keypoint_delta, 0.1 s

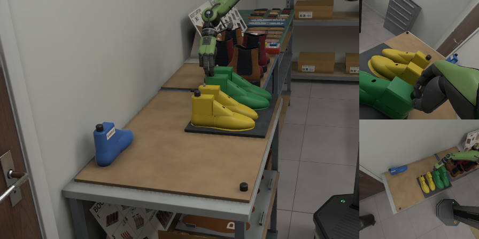R 89 576 1752, 2 100 -1, -31 -1 -95, 19, tips 15 30 124, 24 64 125, 6 63 125, -10 40 65. Base. Camera 746, -3 41 91, 100 7 0

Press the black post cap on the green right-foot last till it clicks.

R500500500495500485505500515t500503500i500498500m500498500r500501498 B500500500
